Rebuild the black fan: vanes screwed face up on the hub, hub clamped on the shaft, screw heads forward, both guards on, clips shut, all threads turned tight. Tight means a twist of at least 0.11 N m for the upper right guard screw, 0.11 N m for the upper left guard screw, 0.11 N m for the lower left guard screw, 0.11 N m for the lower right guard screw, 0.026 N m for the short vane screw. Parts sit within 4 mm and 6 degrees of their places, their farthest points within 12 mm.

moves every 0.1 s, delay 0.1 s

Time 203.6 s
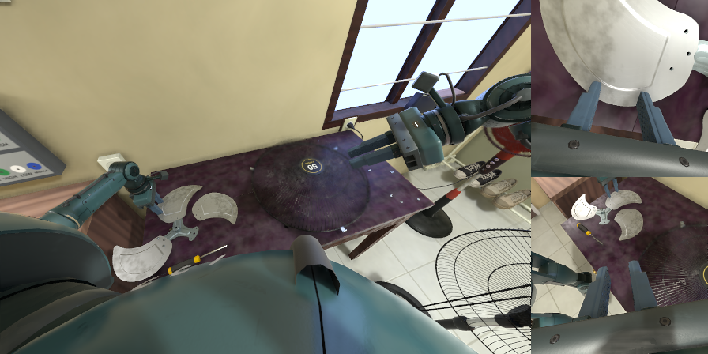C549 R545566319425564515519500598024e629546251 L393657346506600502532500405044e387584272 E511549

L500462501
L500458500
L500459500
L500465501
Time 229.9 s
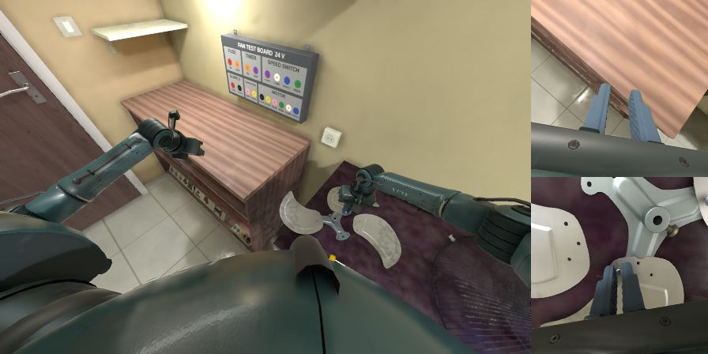C549 R581658341500600500407500536008e601569278 L437610376512579560598500480023e388577282 E511549

R500502500500557500500
R500500500500553500500
R500500500500534500500
hold
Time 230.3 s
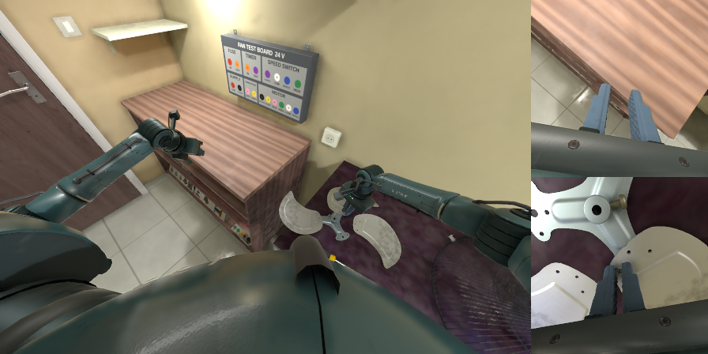C549 R581659341500600500458500591008e601571277 L437610376512579560598500480023e388577282 E511549

hold
R500500500500500500500
hold
R500500500500503500500
R500501500500522500500
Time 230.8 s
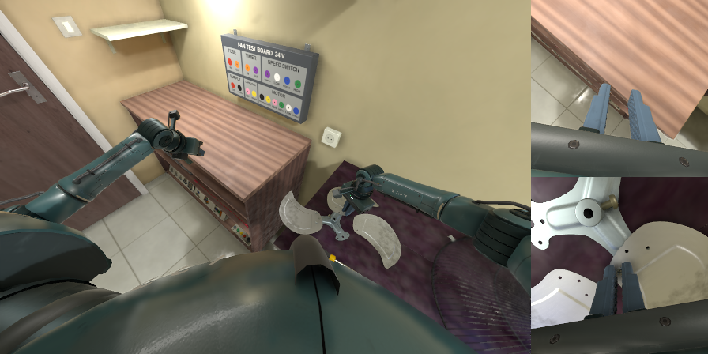C549 R581659341500600500463500593008e601571277 L437610376512579560598500480023e388577282 E511549

R500502500500542500500
R500502500500552500500
R499503499500554500500
R499503499500555500500
